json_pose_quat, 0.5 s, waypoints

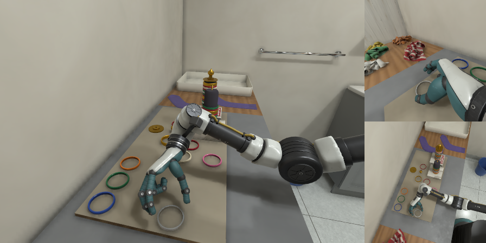R 643 -120 62, -35 67 -66, 84 54 10, 74, tips 15 2 124, 24 91 126, 6 91 125, -10 40 66, -21 39 59. Base. Camera 577 180 438, 11 -88 -45, -99 -14 2
{"arm": {"position": [0.643, -0.120, 0.062], "rotation": [0.339, -0.418, -0.809, -0.236], "gripper": 0.074, "thumb": [0.015, 0.002, 0.124], "index": [0.024, 0.091, 0.126], "middle": [0.006, 0.091, 0.125], "ring": [-0.010, 0.040, 0.066], "little": [-0.021, 0.039, 0.059]}, "base": [0.000, 0.000, 0.000]}

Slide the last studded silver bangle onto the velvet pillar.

{"arm": {"position": [0.640, -0.118, 0.057], "rotation": [0.332, -0.477, -0.766, -0.274], "index": [0.024, 0.092, 0.126], "middle": [0.006, 0.092, 0.126]}}
